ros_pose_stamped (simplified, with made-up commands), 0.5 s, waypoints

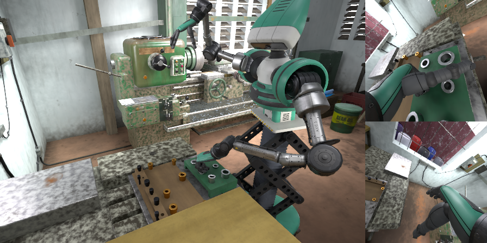R 453 -203 587, 1 0 -100, 100 0 1, 96, tips 15 -12 123, 21 106 124, 4 106 125, -13 107 122, -28 104 102. L 392 158 46, 2 0 -100, -76 65 -1, 9, tips 119 -11 57, 22 -35 101, 6 -35 96, -10 -37 101, -21 -38 54. Base. Camera 581 959 683, -9 -90 -42, -99 10 -1
right_pose: {position: {x: 0.4529, y: -0.2030, z: 0.5868}, orientation: {x: 0.707, y: 0.707, z: 0.003, w: 0.001}}
right_gripper: {position: 0.0960}
right_thumb: {thumb_x: 0.0149, thumb_y: -0.0120, thumb_z: 0.1231}
right_index: {index_x: 0.0211, index_y: 0.1056, index_z: 0.1242}
right_middle: {middle_x: 0.0039, middle_y: 0.1063, middle_z: 0.1253}
right_ring: {ring_x: -0.0126, ring_y: 0.1067, ring_z: 0.1216}
right_little: {little_x: -0.0282, little_y: 0.1044, little_z: 0.1022}
left_pose: {position: {x: 0.3925, y: 0.1577, z: 0.0461}, orientation: {x: -0.420, y: 0.907, z: -0.003, w: 0.008}}
left_gripper: {position: 0.0085}
left_thumb: {thumb_x: 0.1192, thumb_y: -0.0113, thumb_z: 0.0573}
left_index: {index_x: 0.0220, index_y: -0.0349, index_z: 0.1014}
left_middle: {middle_x: 0.0055, middle_y: -0.0349, middle_z: 0.0959}
left_ring: {ring_x: -0.0099, ring_y: -0.0367, ring_z: 0.1010}
left_little: {little_x: -0.0209, little_y: -0.0375, little_z: 0.0540}
base: {forward: 0.0000, left: 0.0000, turn_left: 0.000}

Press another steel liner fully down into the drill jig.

right_pose: {position: {x: 0.4556, y: -0.2024, z: 0.5863}, orientation: {x: 0.707, y: 0.708, z: 0.002, w: 0.000}}
left_pose: {position: {x: 0.3837, y: 0.1809, z: 0.0705}, orientation: {x: -0.435, y: 0.900, z: 0.000, w: 0.000}}
left_gripper: {position: 0.0076}
left_thumb: {thumb_x: 0.1194, thumb_y: -0.0113, thumb_z: 0.0573}
left_index: {index_x: 0.0195, index_y: -0.0329, index_z: 0.0982}
left_middle: {middle_x: 0.0055, middle_y: -0.0347, middle_z: 0.0957}
left_ring: {ring_x: -0.0093, ring_y: -0.0336, ring_z: 0.0973}
left_little: {little_x: -0.0208, little_y: -0.0375, little_z: 0.0540}
base: {forward: 0.0002, left: 0.0000, turn_left: 0.000}
